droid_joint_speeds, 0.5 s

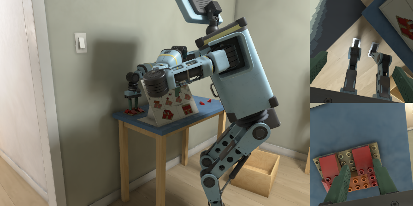R joints 104 21 -99 65 85 -73 -98, 601 -152 49, 0 0 -100, 60 80 0, 38. L joints 94 28 -67 143 88 -112 110, 280 108 228, 0 0 -100, 0 -100 0, 110. Torso joints 411. Base. Camera 193 1333 492, 16 -95 -26, -99 -17 1

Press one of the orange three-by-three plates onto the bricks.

[0.05, 0.65, -0.03, 0.88, -0.12, 0.00, 0.80, 0.50, 0.00, 0.00, 0.00, 0.00, 0.00, 0.00, 0.00, 0.00, 0.000, 0.000, 0.000, 0.000]
